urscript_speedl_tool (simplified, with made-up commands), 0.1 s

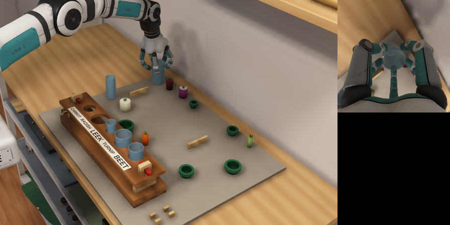R -10 784 1437, 16 96 23, 57 10 -82, 56, tips 0 -36 147, 35 -11 147, 21 29 146, -21 29 147, -34 -11 147. Base. Camera 1729, 2 58 82, 100 -4 0

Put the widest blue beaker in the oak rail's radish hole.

speedl(in_tool([0.000, 0.000, 0.000, 0.00, 0.00, 0.00]), a=5)
rq_move(193)
set_thumb([0.000, 0.000, 0.000])
set_index([0.000, 0.000, 0.000])
set_middle([0.000, 0.000, 0.000])
set_ring([0.000, 0.000, 0.000])
set_little([0.000, 0.000, 0.000])
set_base([0.000, 0.000, 0.00])
